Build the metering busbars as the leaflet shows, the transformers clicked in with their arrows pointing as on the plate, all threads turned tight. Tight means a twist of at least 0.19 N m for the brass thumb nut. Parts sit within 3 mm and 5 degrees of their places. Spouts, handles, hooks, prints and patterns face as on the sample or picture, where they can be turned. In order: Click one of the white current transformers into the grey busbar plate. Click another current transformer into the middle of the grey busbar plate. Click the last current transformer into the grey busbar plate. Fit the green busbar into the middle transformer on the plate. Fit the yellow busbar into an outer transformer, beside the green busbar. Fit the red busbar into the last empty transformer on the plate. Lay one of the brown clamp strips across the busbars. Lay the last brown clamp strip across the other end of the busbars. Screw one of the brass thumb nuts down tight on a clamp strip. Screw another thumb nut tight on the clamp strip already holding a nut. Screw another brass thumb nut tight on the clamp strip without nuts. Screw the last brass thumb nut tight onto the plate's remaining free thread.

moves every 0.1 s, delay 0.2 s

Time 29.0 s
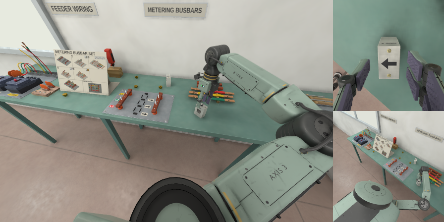C545 R551597369500600500579500561055e583551286 E512545

R500505500
R500506500
R500506500
R500505500
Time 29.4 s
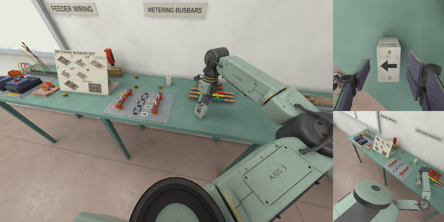C545 R551599369500600500579500561055e583552286 E512545

R500505500
R500505500
R500506500
R500504500
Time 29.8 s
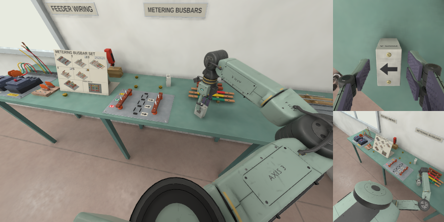C545 R551601369500600500579500561055e584553285 E512545

R500502500
hold
R500500500500500500465
hold
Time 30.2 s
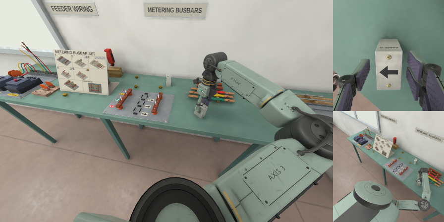C545 R551603369500600500579500561055e584554285 E512545

hold
hold
hold
hold
